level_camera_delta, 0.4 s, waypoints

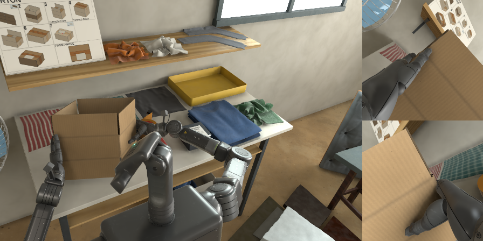R -158 868 1025, -80 25 -55, -57 1 82, 96, tips 22 -12 123, 20 107 123, 4 106 125, -13 106 121, -28 104 102. L -330 838 886, 57 1 82, 82 3 -57, 39, tips 77 -92 74, 27 -143 98, 4 -148 108, -17 -141 102, -38 -123 86. Base. Camera 1805, 6 60 80, 99 -10 0

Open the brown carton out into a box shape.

R497502498501501500493t492506502i500499501m500500500r500500500l500500500 L503502502498499497478t463484501i500499498m500494494r500496496l497500499 B500500500
